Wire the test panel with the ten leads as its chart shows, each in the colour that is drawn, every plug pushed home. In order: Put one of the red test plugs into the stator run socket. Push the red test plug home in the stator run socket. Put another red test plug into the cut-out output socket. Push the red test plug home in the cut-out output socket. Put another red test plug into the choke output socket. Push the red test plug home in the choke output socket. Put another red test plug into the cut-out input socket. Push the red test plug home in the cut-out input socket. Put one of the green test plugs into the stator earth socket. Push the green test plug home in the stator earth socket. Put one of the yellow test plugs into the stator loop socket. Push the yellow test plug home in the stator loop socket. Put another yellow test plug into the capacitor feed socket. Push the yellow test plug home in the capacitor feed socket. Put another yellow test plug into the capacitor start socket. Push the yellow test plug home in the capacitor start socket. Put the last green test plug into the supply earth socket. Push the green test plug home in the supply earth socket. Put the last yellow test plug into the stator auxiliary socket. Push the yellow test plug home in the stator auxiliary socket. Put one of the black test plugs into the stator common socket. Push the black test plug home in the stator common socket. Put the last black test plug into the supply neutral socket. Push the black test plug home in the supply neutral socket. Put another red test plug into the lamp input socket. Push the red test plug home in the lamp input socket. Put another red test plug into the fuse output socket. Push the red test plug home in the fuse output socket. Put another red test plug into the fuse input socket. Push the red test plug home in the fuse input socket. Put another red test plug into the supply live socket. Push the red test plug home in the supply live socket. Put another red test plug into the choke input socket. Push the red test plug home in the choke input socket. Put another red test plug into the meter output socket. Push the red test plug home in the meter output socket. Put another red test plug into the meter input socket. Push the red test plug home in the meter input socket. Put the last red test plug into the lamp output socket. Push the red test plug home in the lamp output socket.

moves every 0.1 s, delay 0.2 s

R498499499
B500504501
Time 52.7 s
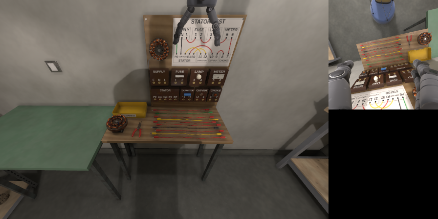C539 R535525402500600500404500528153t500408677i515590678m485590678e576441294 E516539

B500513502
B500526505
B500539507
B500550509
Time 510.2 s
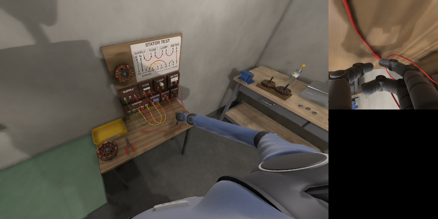C546 R543724445518570569418471550001t500463670i515498669m485475620e632641327 E480545

R499506499
R499503498
R499500498
Rt500501498
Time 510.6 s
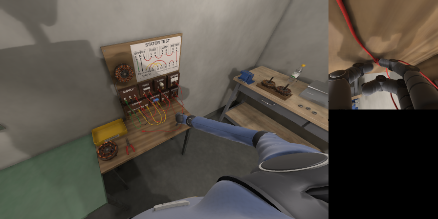C546 R543727445518570569418471550000t500464670i515498669m485475620e631641327 E480545

hold
Rt500500499
R499499499500501500500t500518499
Rt500516502
R499499499500500500500t500516501i500500501
Rt500517498i500500501
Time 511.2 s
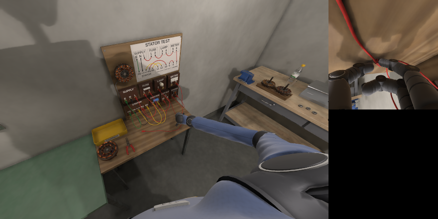C546 R543727445518570569418471550000t500468668i515498669m485475620e631642327 E480545

R500499499t500520495i500498500
Rt500523490i500494497
Rt500523490i500488494
Rt500523490i500483491
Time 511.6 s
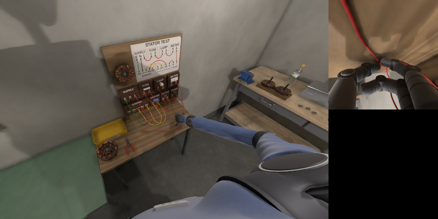C546 R543727445518570569418471550000t500484672i515505672m485475620e631642327 E480545

Ri500482490
Rt500519491i500482490
Rt500515492i500482490
hold
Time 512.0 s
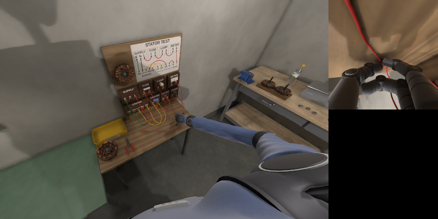C546 R543727445518570569418471550000t500488673i515508673m485475620e631642327 E480545

hold
R499498499
R499497499
hold
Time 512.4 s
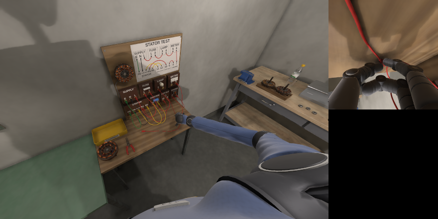C546 R543727445518570569418471550000t500489673i515508673m485475620e631642327 E480545

R500496499
R500495499
R500495499
R499493499
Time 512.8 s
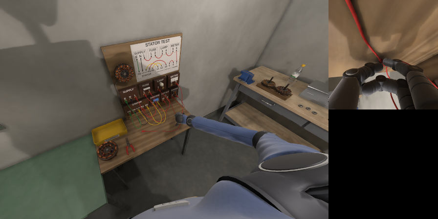C546 R543727445518570569418471550000t500489673i515508673m485475620e631642327 E480545

R499491499
R500493499
hold
hold
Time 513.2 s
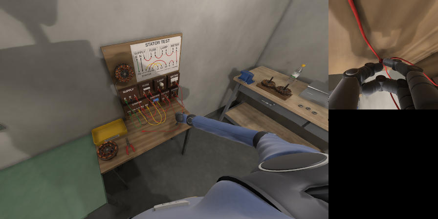C546 R543724445518570569418471550000t500489673i515508673m485475620e631642326 E480545

R499498499
R500496498
R505488497500499500500
R512478495500498500500
R523468493500497500500e526486486
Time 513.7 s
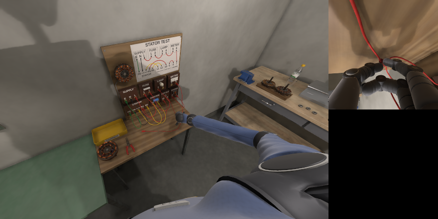C546 R544723445518570569418472550000t500489673i515508673m485475620e633641325 E480545

R532463490500496501500e534480481
R537459489500495501500e538475479
R537458488500494501500
R537457489500494500500
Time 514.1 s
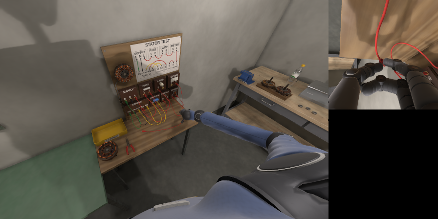C546 R555709441513570570416471545000t500489673i515508673m485475620e646633318 E480545

R537458489500495500500
R538458489499495501500
R538458488499495501500
R537459488499495500500
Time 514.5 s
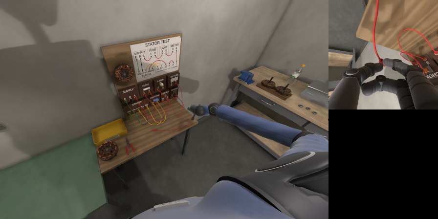C546 R568694438507570571413470539000t500489673i515508673m485475620e658621313 E480545

R535460489500495500500e533428492
R531462491500495501500
R527464492499495501500
R517467495499494501500
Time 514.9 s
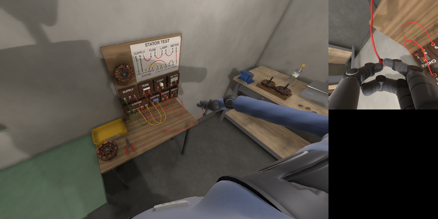C546 R585675433501570572410469531000t500488673i515508673m485475620e675588308 E480545

R491473504499492501500
R465481513499490501500
R450488518499490501500
R448490519500491501500
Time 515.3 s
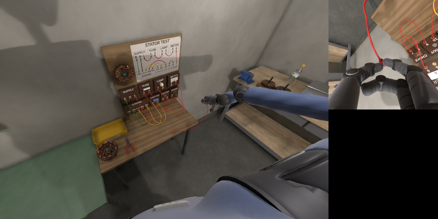C546 R585665434493571570408468523000t500488673i515508673m485475620e678574308 E480545

R447491518500491501500
R447490517500491501500
R447489517500491501500
R447490517500491501500
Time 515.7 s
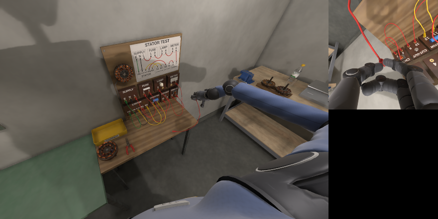C546 R563662442483571568406467511000t500488673i515508673m485475620e669597314 E480545

R448491518499491501500
R448491518499491501500
R450491521500492501500
R455492525500493501500
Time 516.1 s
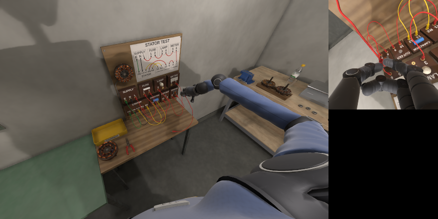C546 R541659450473571565406466498000t500488673i515508673m485475620e654613327 E480545

R462494529500494501500
R471497533500495500500
R483503535500497500500
R495508533500498500500
